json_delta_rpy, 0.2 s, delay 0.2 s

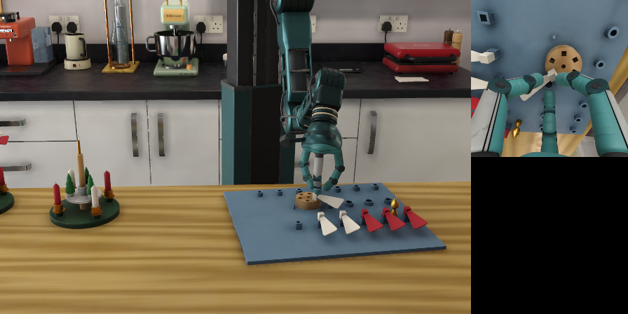R 455 -121 69, -1 0 -100, -78 63 1, 21, tips 0 -19 152, 16 9 152, -16 9 152. Base. Camera 1501 -802 600, -86 38 -35, 40 92 1

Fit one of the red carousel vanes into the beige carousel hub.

{"arm": {"position": {"x": 17.4, "y": 8.1, "z": 2.4}, "rotation": {"roll": 0.3, "pitch": 0.0, "yaw": -4.9}}}
